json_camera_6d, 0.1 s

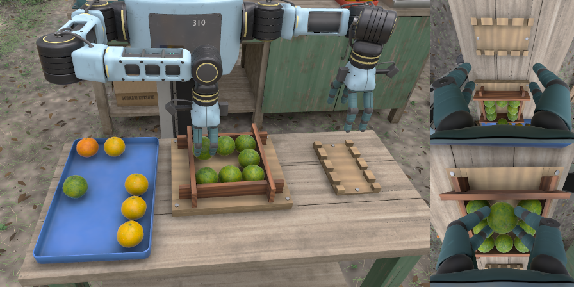R -28 2 882, -4 76 64, -10 -64 76, 36, tips 19 -26 131, 19 27 131, -19 26 131, -19 -26 131. L 326 -78 868, -3 76 65, 10 65 -75, 100, tips 19 58 131, 19 -58 131, -19 -58 131, -19 58 131. Base. Camera 692, 3 -76 -65
{"right": {"position": [-0.028, 0.002, 0.882], "rotation": [-0.994, 0.034, -0.105, -0.102, -0.645, 0.757], "gripper": 0.036, "thumb": [0.019, -0.026, 0.131], "index": [0.019, 0.027, 0.131], "middle": [-0.019, 0.026, 0.131], "ring": [-0.019, -0.026, 0.131]}, "left": {"position": [0.326, -0.078, 0.868], "rotation": [0.994, -0.043, 0.096, 0.101, 0.649, -0.754], "gripper": 0.100, "thumb": [0.019, 0.058, 0.131], "index": [0.019, -0.058, 0.131], "middle": [-0.019, -0.058, 0.131], "ring": [-0.019, 0.058, 0.131]}, "base": [0.000, 0.000, 0.000]}

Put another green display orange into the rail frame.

{"right": {"position": [-0.026, 0.025, 0.907], "rotation": [-0.994, 0.042, -0.099, -0.103, -0.645, 0.757], "gripper": 0.021, "thumb": [0.019, -0.018, 0.129], "index": [0.019, 0.014, 0.128], "middle": [-0.019, 0.014, 0.128], "ring": [-0.019, -0.015, 0.128]}, "left": {"position": [0.325, -0.078, 0.867], "rotation": [0.994, -0.043, 0.096, 0.101, 0.649, -0.754], "gripper": 0.099, "thumb": [0.019, 0.057, 0.131], "index": [0.019, -0.058, 0.131], "middle": [-0.019, -0.058, 0.131], "ring": [-0.019, 0.058, 0.131]}, "base": [0.000, 0.000, 0.000]}
